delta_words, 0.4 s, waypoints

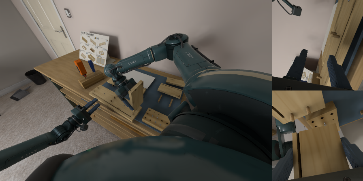R 6 402 302, 59 71 -39, 63 -10 77, 85. L -234 446 329, 55 -1 84, 1 100 0, 40. Base. Head -40 46. Camera 547, 0 72 69, 100 0 0

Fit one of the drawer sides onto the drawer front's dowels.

R left 18 down 19 near 12 tipnear 5 ccw 5 tipleft 3 close 10 L right 1 tipaway 0 B500500500
